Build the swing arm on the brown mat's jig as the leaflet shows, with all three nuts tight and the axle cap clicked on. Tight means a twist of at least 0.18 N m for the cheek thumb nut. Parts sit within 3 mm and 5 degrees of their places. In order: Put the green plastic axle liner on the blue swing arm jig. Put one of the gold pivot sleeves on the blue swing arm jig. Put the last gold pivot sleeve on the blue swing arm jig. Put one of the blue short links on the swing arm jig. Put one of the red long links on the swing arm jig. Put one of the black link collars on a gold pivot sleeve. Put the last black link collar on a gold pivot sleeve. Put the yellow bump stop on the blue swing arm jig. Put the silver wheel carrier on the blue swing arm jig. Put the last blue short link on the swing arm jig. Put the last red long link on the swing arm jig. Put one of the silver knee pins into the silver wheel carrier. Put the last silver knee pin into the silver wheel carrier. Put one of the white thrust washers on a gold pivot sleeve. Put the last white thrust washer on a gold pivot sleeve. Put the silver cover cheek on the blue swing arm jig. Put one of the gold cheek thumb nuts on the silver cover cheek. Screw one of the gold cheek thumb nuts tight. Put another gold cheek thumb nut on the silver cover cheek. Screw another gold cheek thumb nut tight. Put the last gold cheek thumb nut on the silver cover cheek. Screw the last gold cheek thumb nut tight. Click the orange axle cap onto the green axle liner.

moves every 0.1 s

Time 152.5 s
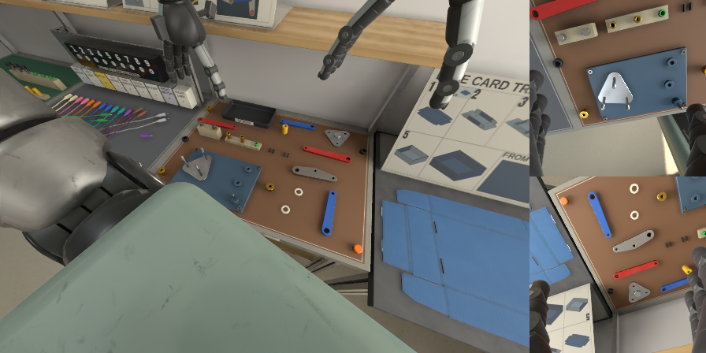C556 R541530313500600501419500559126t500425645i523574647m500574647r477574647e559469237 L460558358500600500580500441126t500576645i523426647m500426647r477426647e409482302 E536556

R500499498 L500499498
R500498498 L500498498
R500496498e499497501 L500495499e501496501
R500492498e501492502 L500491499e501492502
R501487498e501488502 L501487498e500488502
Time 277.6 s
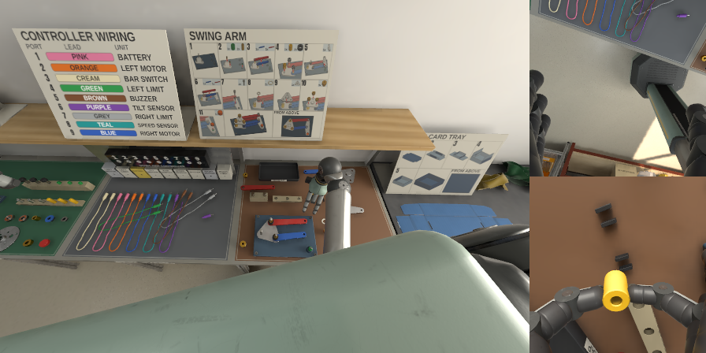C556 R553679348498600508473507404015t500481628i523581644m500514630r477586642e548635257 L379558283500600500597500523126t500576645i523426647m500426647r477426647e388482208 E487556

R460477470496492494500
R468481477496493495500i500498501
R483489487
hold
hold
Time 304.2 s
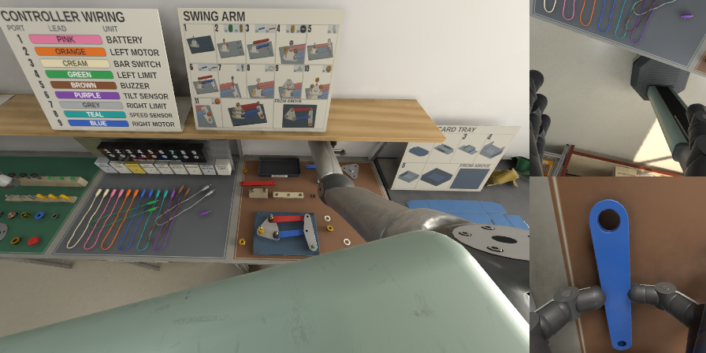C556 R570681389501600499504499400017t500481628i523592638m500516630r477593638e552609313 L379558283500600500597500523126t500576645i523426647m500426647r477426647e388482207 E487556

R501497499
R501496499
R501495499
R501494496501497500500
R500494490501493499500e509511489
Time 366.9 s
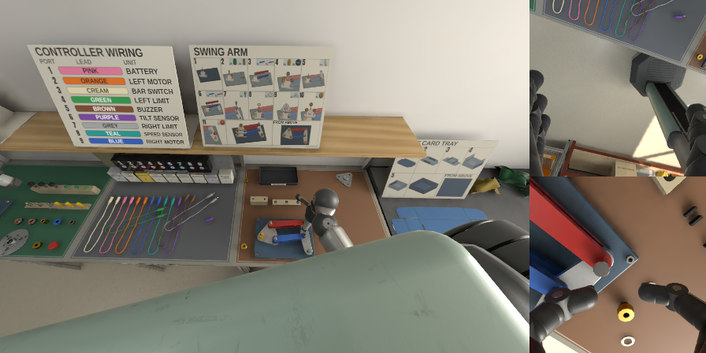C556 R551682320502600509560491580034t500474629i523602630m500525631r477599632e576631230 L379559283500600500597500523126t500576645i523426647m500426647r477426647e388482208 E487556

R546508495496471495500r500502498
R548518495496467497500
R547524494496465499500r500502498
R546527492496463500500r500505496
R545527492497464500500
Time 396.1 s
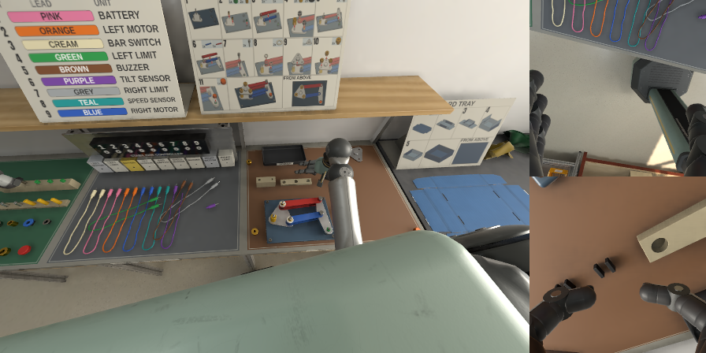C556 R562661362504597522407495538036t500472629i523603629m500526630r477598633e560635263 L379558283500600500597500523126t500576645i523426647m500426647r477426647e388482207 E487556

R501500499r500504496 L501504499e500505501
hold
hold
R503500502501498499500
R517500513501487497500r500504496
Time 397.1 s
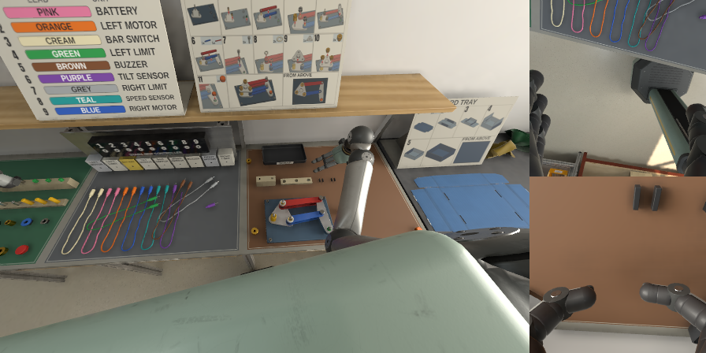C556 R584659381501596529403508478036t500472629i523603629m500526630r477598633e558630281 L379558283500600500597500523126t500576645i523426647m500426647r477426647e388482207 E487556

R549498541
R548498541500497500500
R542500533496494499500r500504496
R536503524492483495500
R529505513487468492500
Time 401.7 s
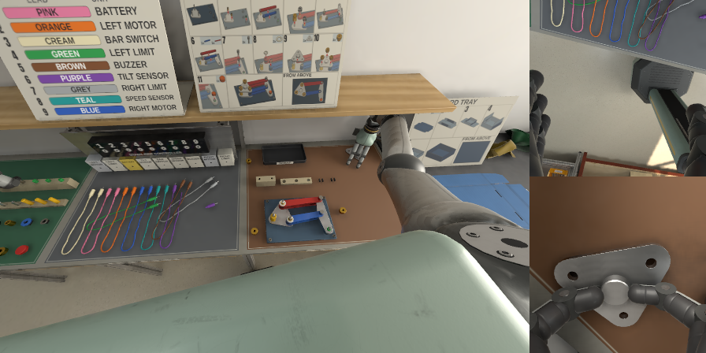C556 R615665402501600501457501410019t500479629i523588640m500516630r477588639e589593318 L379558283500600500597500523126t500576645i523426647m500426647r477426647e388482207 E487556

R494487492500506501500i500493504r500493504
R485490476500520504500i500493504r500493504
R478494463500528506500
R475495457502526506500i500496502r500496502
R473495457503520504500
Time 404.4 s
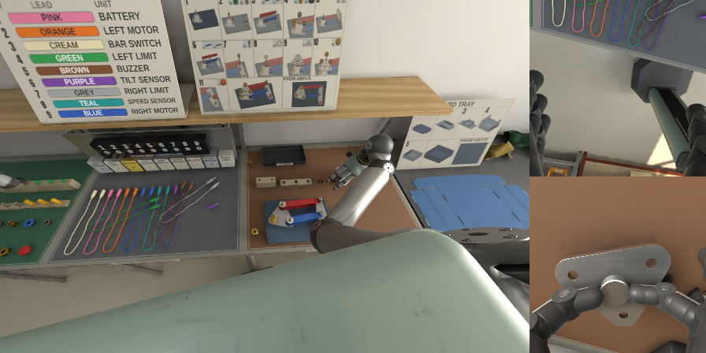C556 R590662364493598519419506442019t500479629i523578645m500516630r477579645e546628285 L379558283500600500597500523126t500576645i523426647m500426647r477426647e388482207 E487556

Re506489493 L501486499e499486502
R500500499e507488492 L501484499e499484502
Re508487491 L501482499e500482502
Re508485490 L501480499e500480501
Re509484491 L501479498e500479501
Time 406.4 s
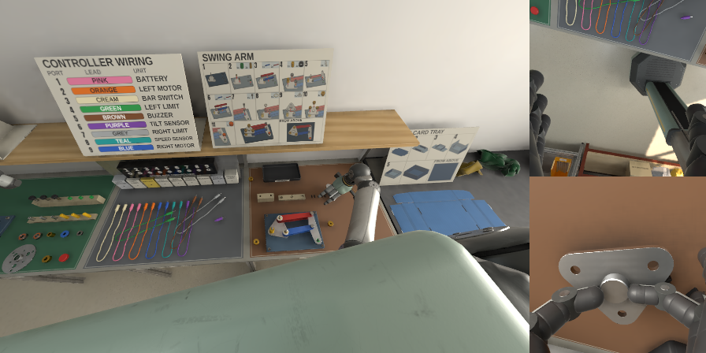C556 R590699364493598519419505442019t500479629i523578645m500516630r477579645e564633271 L379559283500600500597500523126t500576645i523426647m500426647r477426647e388482207 E487556

hold
hold
hold
hold
Re495500500
Re490500500
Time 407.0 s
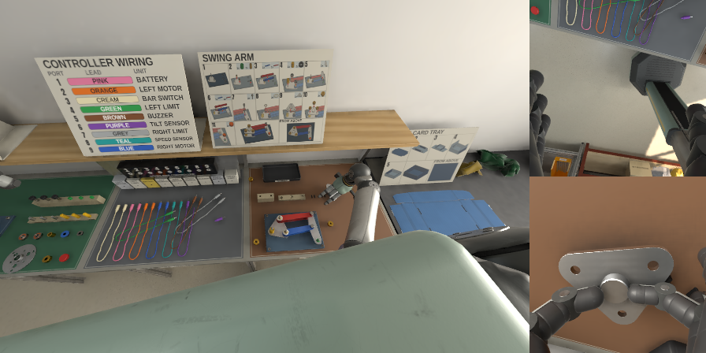C556 R590699364493598519419505442019t500479629i523578645m500516630r477579645e564633271 L379559283500600500597500523126t500576645i523426647m500426647r477426647e388482207 E487556

Re489501500
R499498499e490501500
R488491494499499499500e487502494
R473482487498498499500
R462475482497497499500
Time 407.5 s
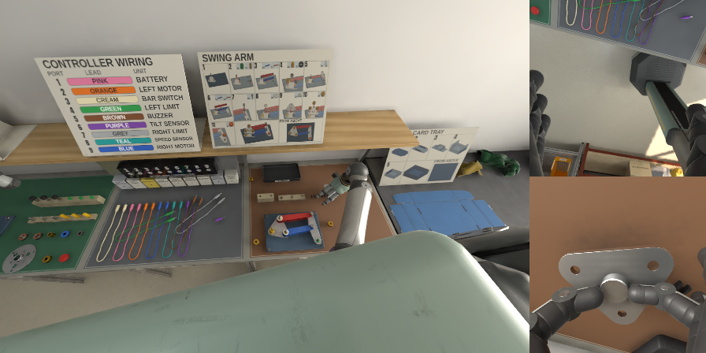C556 R584695362493598518420505440019t500479629i523578645m500516630r477579645e556634267 L379559283500600500597500523126t500576645i523426647m500426647r477426647e388482207 E487556

R456472480496497499500 L500499498
R454473477496493498500
R455478474496488497500
R456484471496480496500
R457489467496472496500e492500475
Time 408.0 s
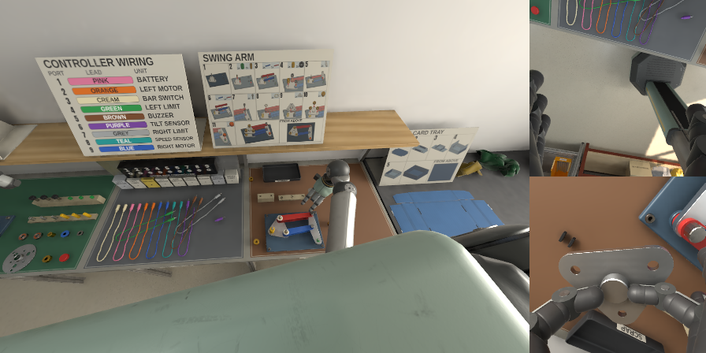C556 R560683349496599510433505426019t500479629i523578645m500516630r477579645e548635255 L379559283500600500597500523126t500576645i523426647m500426647r477426647e389482207 E487556

R456492464496467496500e493499474
R456494463495466496500e493499477
R456496464495467497500e497499478
R456500466496469498500e503499478
R455505467498472499500
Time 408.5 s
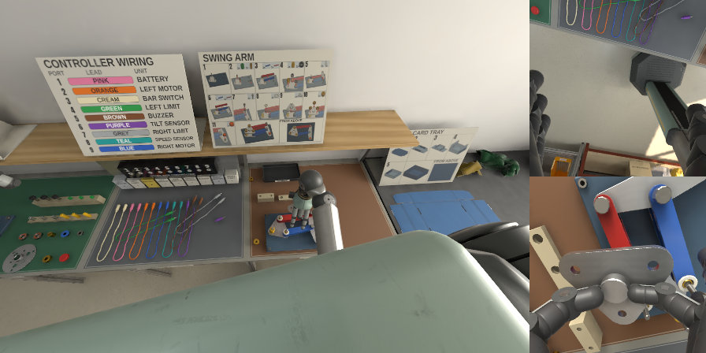C556 R536680330500600502488502401019t500479629i523578645m500516630r477579645e547635241 L379559283500600500597500523126t500576645i523426647m500426647r477426647e389482208 E487556

R455509467499474499500
R462509472499478499500
R470508478499483500500
R482505487499490501500
hold
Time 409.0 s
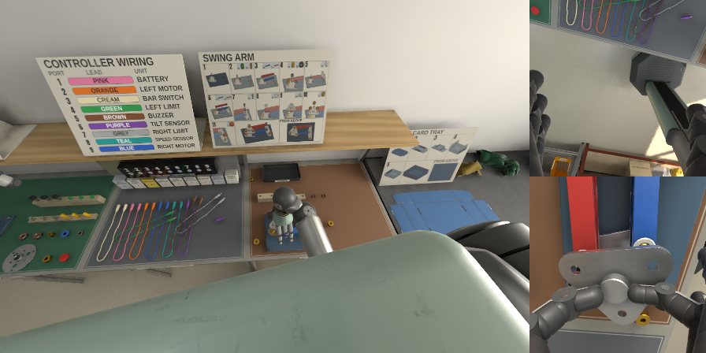C556 R517685316502600501525500403019t500479629i523578645m500516630r477579645e552634236 L379559283500600500597500523126t500576645i523426647m500426647r477426647e389482208 E487556

hold
hold
R501499499500500500500
R501499499
R502500500502499501500
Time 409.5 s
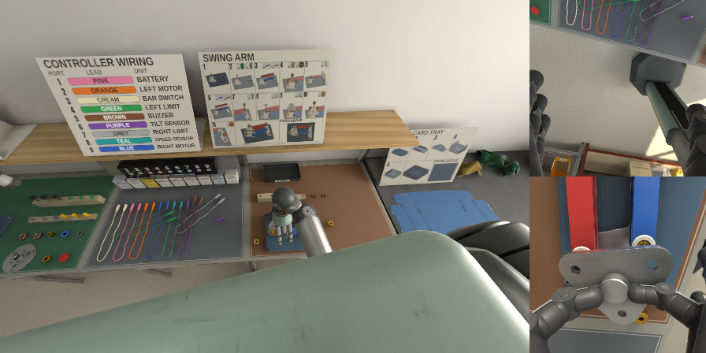C556 R517685316502600500525500403019t500479629i523578645m500516630r477579645e551634236 L379559283500600500597500523126t500576645i523426647m500426647r477426647e389482208 E487556

R502500499506498503500
R501500498508497504500
R502500498508496504500
R501501498506497503500
R501500499503499502500
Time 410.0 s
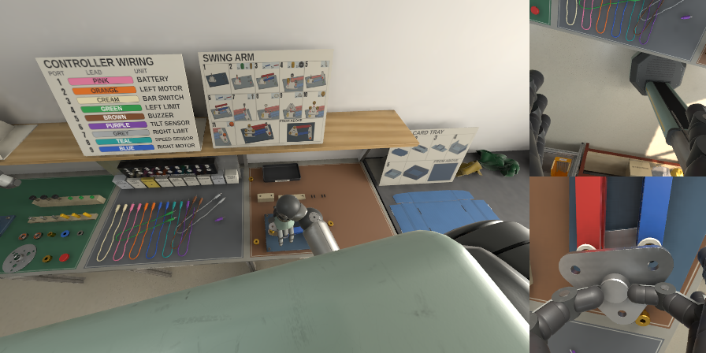C556 R517685316496599512530513405019t500479629i523578645m500516630r477579645e562634233 L379559283500600500597500523126t500576645i523426647m500426647r477426647e388482208 E487556

hold
hold
hold
hold
hold
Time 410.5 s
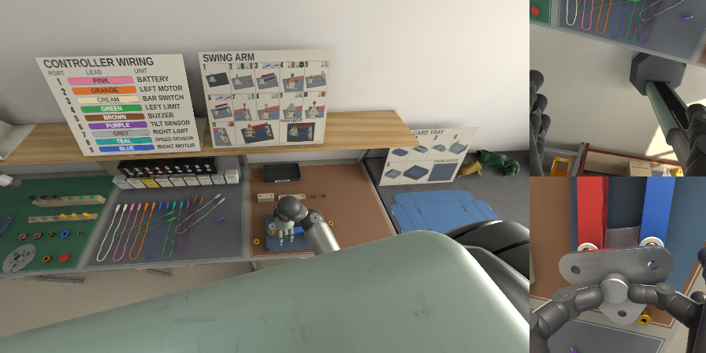C556 R517685316495599513530514405019t500479629i523578645m500516630r477579645e562634233 L379559283500600500597500523126t500576645i523426647m500426647r477426647e389482208 E487556

R503500498
hold
hold
hold
R501502500
R501505500
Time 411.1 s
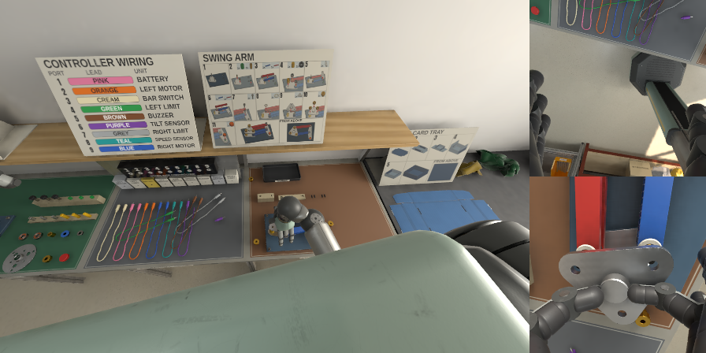C556 R517686316495599513530514405019t500479629i523578645m500516630r477579645e563634233 L379559283500600500597500523126t500576645i523426647m500426647r477426647e389482208 E487556

R501509500
R501512499
R501513499
R501511499
R501506500
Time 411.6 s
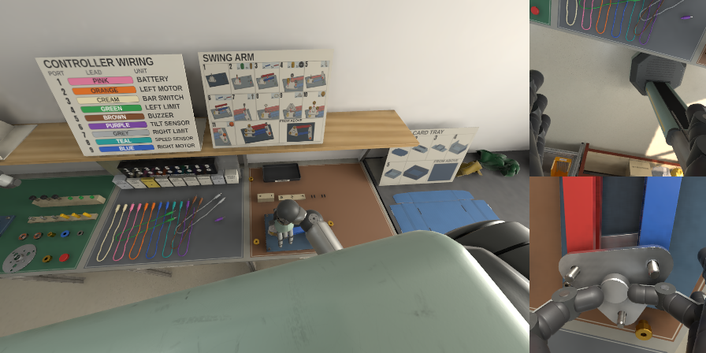C556 R517692316495599513529514405019t500479629i523578645m500516630r477579645e569634236 L379559283500600500597500523126t500576645i523426647m500426647r477426647e388482208 E487556

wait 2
Rt500507497m500489495r500499500
Rt500502499m500496498
Rt500499500m500501500r500501500
Rr500501500
Rt500499500m500501500
Rt500498500m500501500
Rt500496500m500503500
Rt500494500m500504500
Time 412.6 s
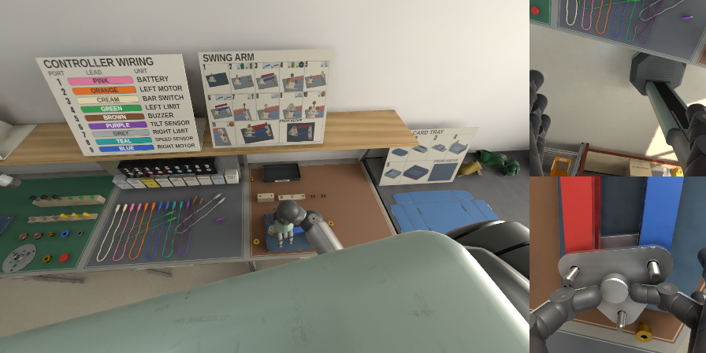C556 R517693316495599513530514405023t500477628i523578645m500518630r477579645e569634236 L379559283500600500597500523126t500576645i523426647m500426647r477426647e388482208 E487556

Rt500496500
Rt500499500i500512494m500503500r500511494
Rt500501500i500516490r500514492
Ri500517489m500502500r500514492
Ri500511492r500511492
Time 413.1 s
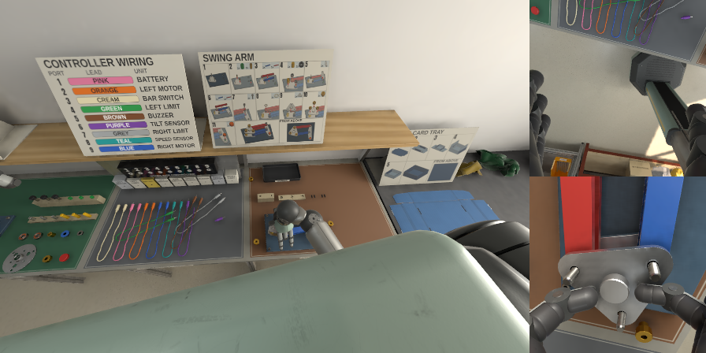C556 R517693316495599513530514405030t500474628i523593637m500522630r477591638e569634236 L379559283500600500597500523126t500576645i523426647m500426647r477426647e388482208 E487556

Rr500508494
hold
Ri500501499r500502498
hold
R501498499i500502498
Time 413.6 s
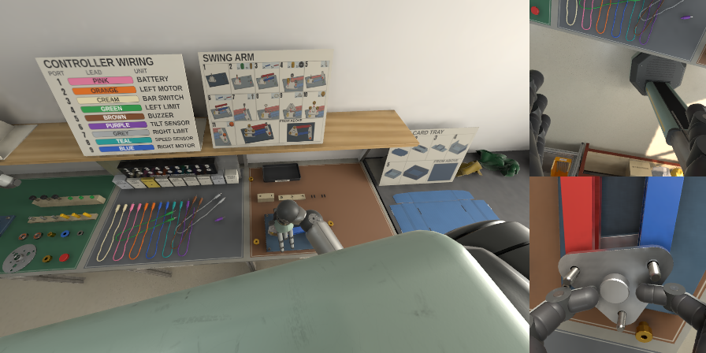C556 R517693316495599513530514405030t500475628i523598633m500523630r477598633e569634236 L379559283500600500597500523126t500576645i523426647m500426647r477426647e388482208 E487556

R501489499
R501479499i500504496r500502498
R501474499r500503498
R501476499r500503498
R501485499r500502498
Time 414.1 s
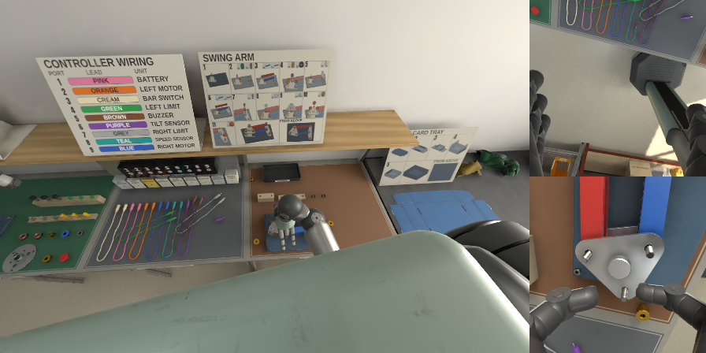C556 R517682316495599513530514405030t500475628i523598634m500523630r477602630e559634231 L379559283500600500597500523126t500576645i523426647m500426647r477426647e389482208 E487556

R501495500
Ri500504496r500501499
Rr500502498
Rt500500501i500505496m500500501r500504496
Rt500495507i500501499m500506506
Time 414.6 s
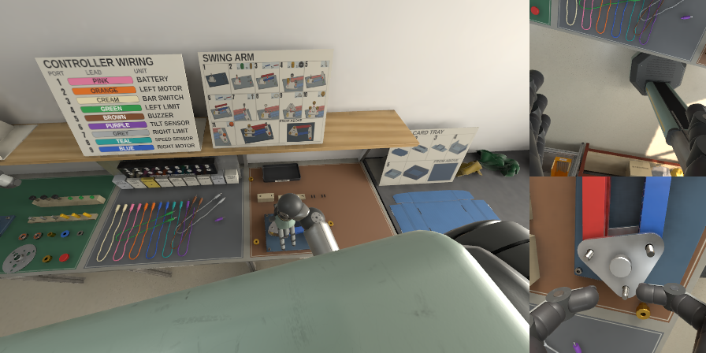C556 R517682316495599513530514405031t500474629i523598633m500523631r477599632e558634231 L379559283500600500597500523126t500576645i523426647m500426647r477426647e388482208 E487556

Rt500480516i500493505m500521515
Rt500461517i500483511m500539516r500503498
Rt500459510i500484509m500542509
Ri500491505r500503497
Rt500482497i500498500m500514498
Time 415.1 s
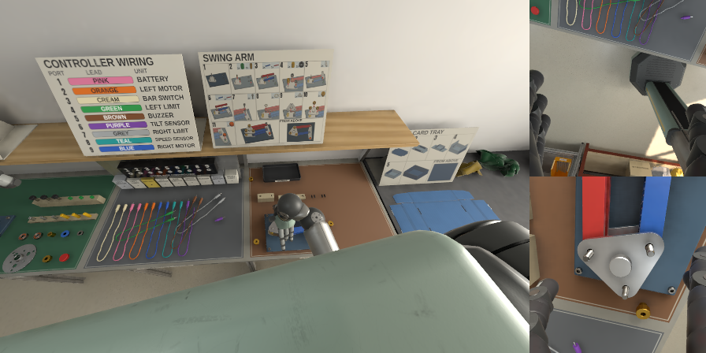C556 R517682316495599513530514405123t500431647i523576648m500571647r477602630e558634231 L379559283500600500597500523126t500576645i523426647m500426647r477426647e389482208 E487556

Rt500492498i500502498
Ri500504497
Rt500502500i500498499m500498500
R499501498t500507500i500495498m500494500
R497503497t500510500i500491498m500491500
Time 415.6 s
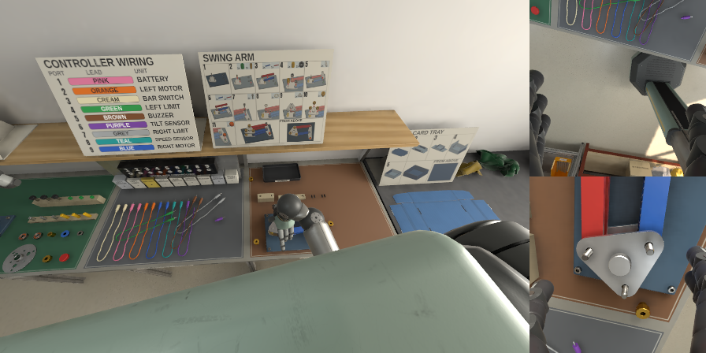C556 R516682316495599513530514405121t500430645i523569648m500569647r477603629e558634231 L379559283500600500597500523126t500576645i523426647m500426647r477426647e389482208 E487556

R496504497499500500500t500511500i500492498m500490500
R496504497t500509500i500492499m500490500
R494505496499500500500t500507500i500491500m500490500
R494506496499501500500t500506500i500490500m500489500
R493506496499501501500t500505499i500490500m500489500
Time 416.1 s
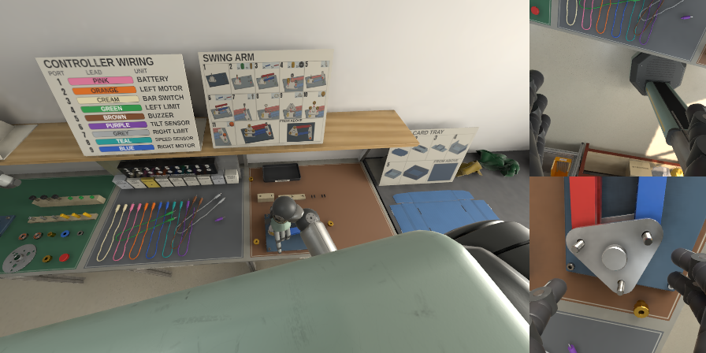C556 R513685314496599511529512405093t500442646i523555647m500553647r477603629e560634233 L379559283500600500597500523126t500576645i523426647m500426647r477426647e389482208 E487556

R492506495498500501500t500506499i500489500m500489500
R492506495t500507500i500489500m500489500
R492505495499501500500t500508500i500489500m500489500
R492506494t500508500i500489500m500488500
R491506494499501501500t500509500i500488500m500488500
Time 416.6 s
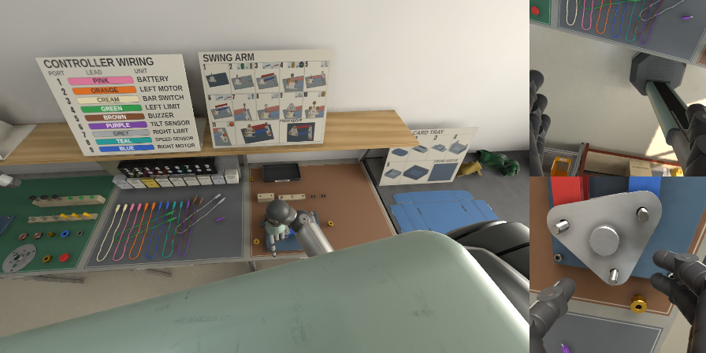C556 R508689311495600509528509404067t500451645i523538647m500536647r477603629e562634236 L379559283500600500597500523126t500576645i523426647m500426647r477426647e389482208 E487556

R491505495t500509500i500488500m500488500
R491505494t500509500i500488500m500495500
R492505494t500509500i500495500m500495500
R492505494499501500500t500510500i500496500m500496500
R491505494t500511500
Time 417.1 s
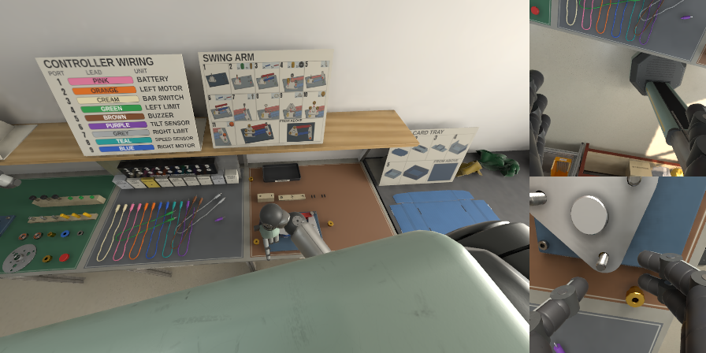C556 R502692309495600507526508404044t500464645i523527647m500526647r477603629e564635239 L379559283500600500597500523126t500576645i523426647m500426647r477426647e389482208 E487556

R491505494t500502499i500497499
R491505494t500506498i500494498m500494498r500497502
R491505494499501500500t500503500i500499500m500500499r500500501
R491504494t500505500m500501500
R491504494498501499500t500504501r500502499
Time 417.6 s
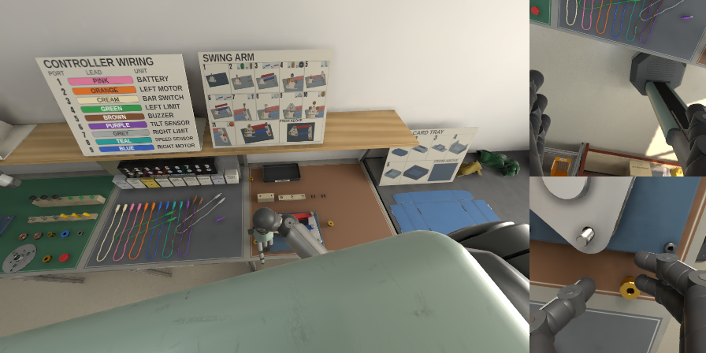C556 R497695306496600506525507403035t500471645i523524647m500524646r477602629e564635242 L379559283500600500597500523126t500576645i523426647m500426647r477426647e389482208 E487556

R491504494t500504499i500497499m500497500r500499501
R491503494499500499500t500501500i500501500m500501500r500501500
R492503494498500499500t500501500
R492503495498501499500
R493503495499501499500
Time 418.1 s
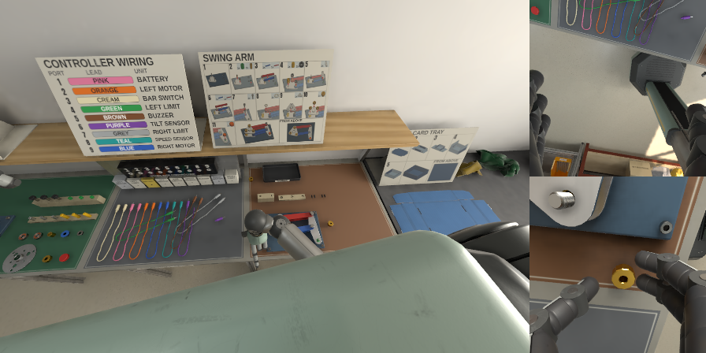C556 R492697303498600503524503403034t500473645i523525647m500525646r477602630e561636245 L379559283500600500597500523126t500576645i523426647m500426647r477426647e389482208 E487556

R495502495499500499500
R496501496499500499500
R496501497499500499500
R498500498
R499500498
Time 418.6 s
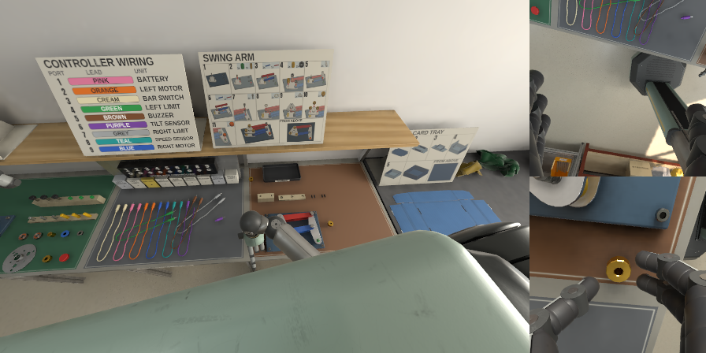C556 R490698301500600501524501403034t500473645i523525647m500525646r477602630e559636246 L379559283500600500597500523126t500576645i523426647m500426647r477426647e389482208 E487556

R500500498500501500500
hold
hold
R502504499
R502509499
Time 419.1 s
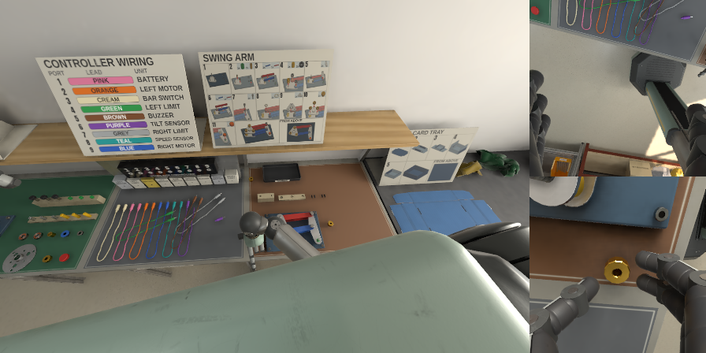C556 R490699301501600501523501403034t500473645i523525647m500525646r477602630e560636247 L379559283500600500597500523126t500576645i523426647m500426647r477426647e389482208 E487556

R502510499499500500500
R501507499
R501503499
hold
hold
Rt500503500i500497500m500497500
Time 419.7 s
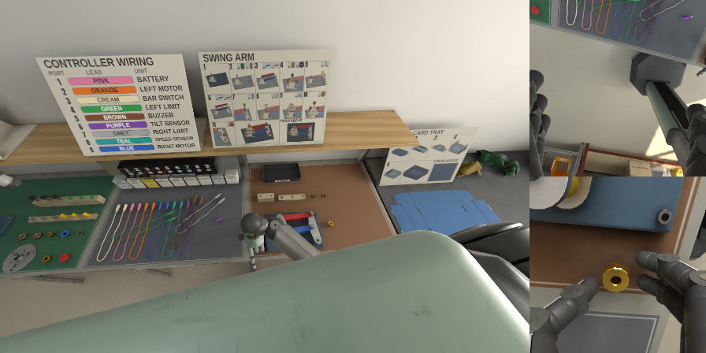C556 R490702301501600500523500403034t500473645i523525647m500525646r477602630e560636248 L379559283500600500597500523126t500576645i523426647m500426647r477426647e389482208 E487556

Rt500505500i500495500m500496500
Rm500496500
Rt500505500i500495500m500496500
Rt500505500i500495500m500496500
Rt500505500i500495500m500496500
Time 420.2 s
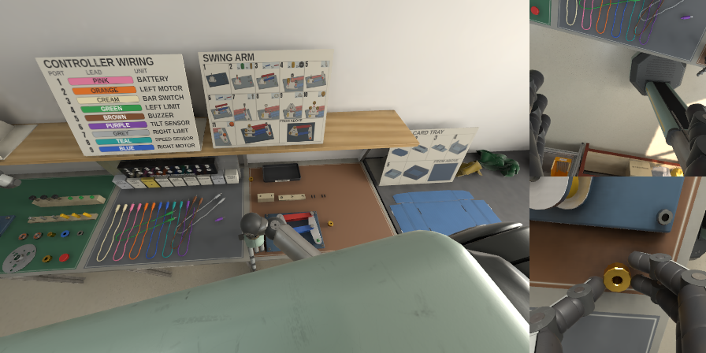C556 R490702301501600500523500403022t500480645i523518647m500519646r477602630e560636248 L379559283500600500597500523126t500576645i523426647m500426647r477426647e389482208 E487556

R501500499t500505500i500495500m500496500
Rt500499500i500495500m500501500
Ri500495500m500501500
Ri500495500
Ri500495500
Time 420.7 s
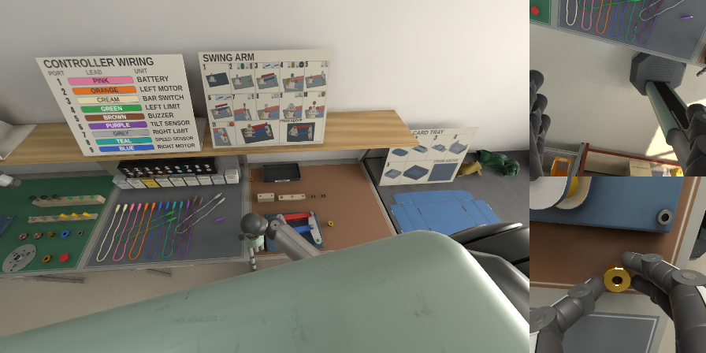C556 R490702301501600500523500403023t500479645i523511647m500520647r477602630e560636248 L379559283500600500597500523126t500576645i523426647m500426647r477426647e389482208 E487556

Rt500503499i500499499m500498499r500500499
Rt500506498i500497498m500496499r500499501
Rt500507498m500496499r500495504
Ri500496498r500494505
Rt500506498i500495498m500495499r500493505
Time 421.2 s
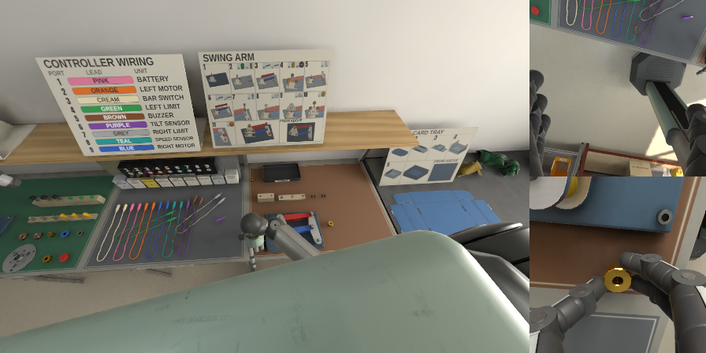C556 R490702301501600500523500403019t500481644i523510646m500519646r477596635e560636248 L379559283500600500597500523126t500576645i523426647m500426647r477426647e389482208 E487556

Rt500507498i500494498m500494498r500494505
Rt500508498m500493498r500494504
Rr500493504
R501496500t500508497r500495503
R501490500r500495503
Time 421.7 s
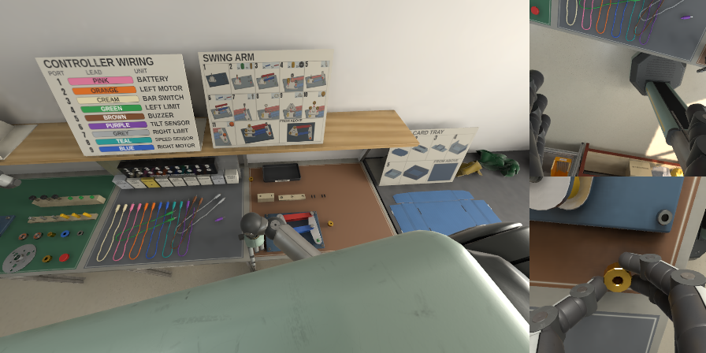C556 R490701301501600500523500403018t500482645i523510646m500518646r477587641e560636248 L379559283500600500597500523126t500576645i523426647m500426647r477426647e389482208 E487556

R508483501r500494503
R521476505
R532470509
R539466510i500493497m500492497r500496501e489496470
R544466511499500499500t500509497i500492497m500491497r500496501e485495473
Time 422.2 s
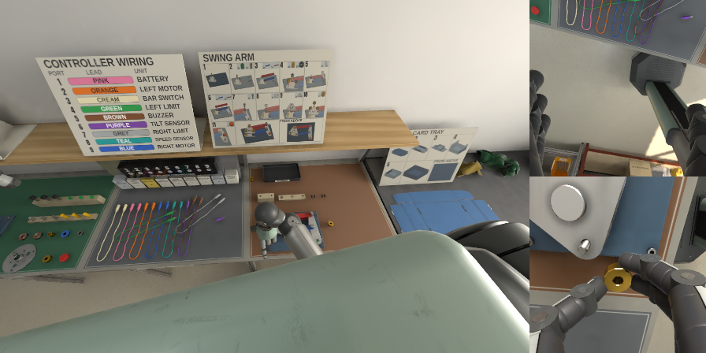C556 R504686305500600500523500403018t500482644i523510646m500518646r477579644e556634236 L379559283500600500597500523126t500576645i523426647m500426647r477426647e389482208 E487556

R546471512t500510496m500490497
R543482512499500499500t500511496i500491497
R537495510498500499500i500492497
R526501507498500499500
R512501503
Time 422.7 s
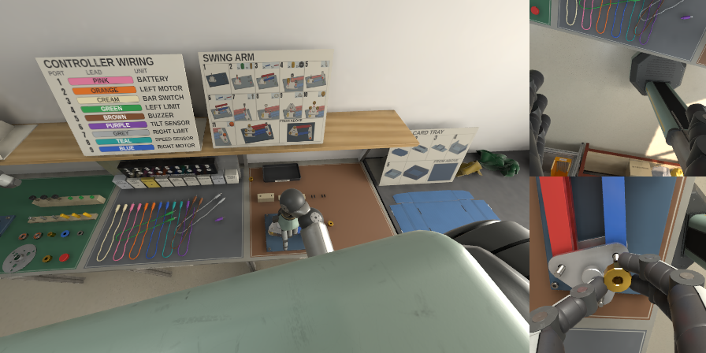C556 R522680310501600497523497403018t500482644i523509646m500518646r477577645e548632228 L379559283500600500597500523126t500576645i523426647m500426647r477426647e389482208 E487556

Rt500509497i500494497m500492497
Rt500507498i500495498m500493498
R501499499
R501501499
R501504499499500500500t500508497
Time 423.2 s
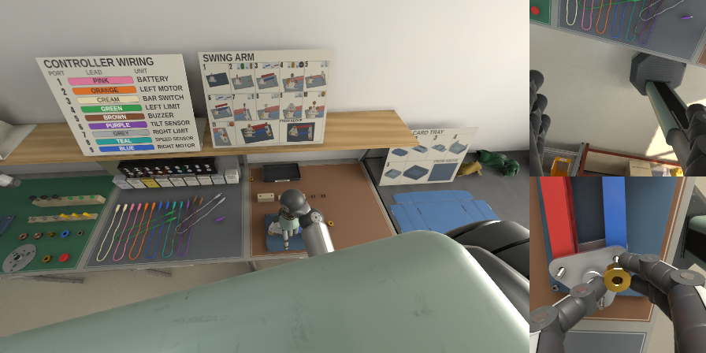C556 R522681310501600497523497403018t500482645i523510646m500518646r477577645e549633229 L379559283500600500597500523126t500576645i523426647m500426647r477426647e389482208 E487556

R501506499
R501507500
R501509499
R501509499
R501507499
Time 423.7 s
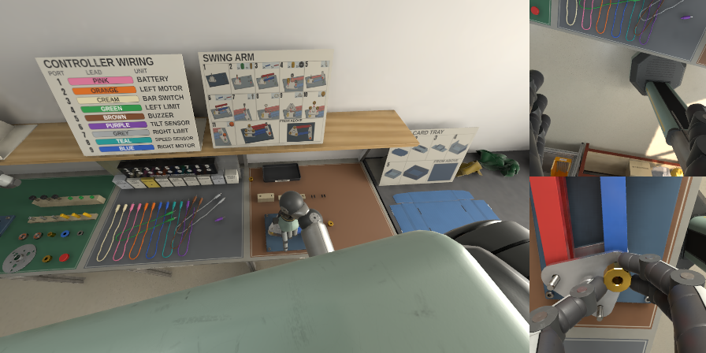C556 R522686310501600496523496403018t500482645i523510646m500518646r477577645e551633230 L379559283500600500597500523126t500576645i523426647m500426647r477426647e389482208 E487556

R501502500500500500500
hold
hold
R501499501503524500500t500511496i500492497m500490496r500502500
R501499502506548500500t500518492i500486494m500483493r500503499
R502499502505556500500t500524488i500481490m500478490
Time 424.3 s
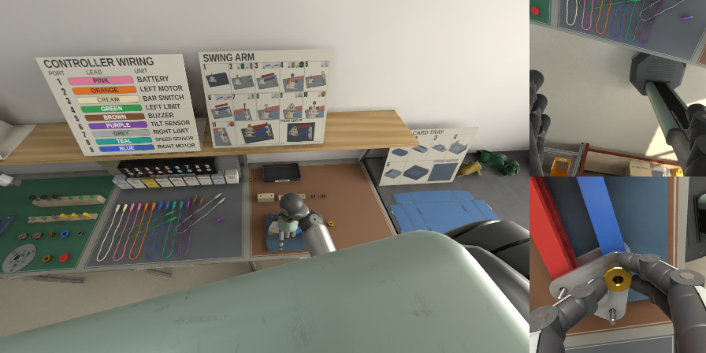C556 R522686311501600500488500401017t500483644i523509646m500518646r477579644e557633229 L379559283500600500597500523126t500576645i523426647m500426647r477426647e389482208 E487556

R503499502502556501500r500499500
R504499502500556501500t500525488i500482491
R504499502500557500500
R504499501500556500500r500499501
R505499500500556501500
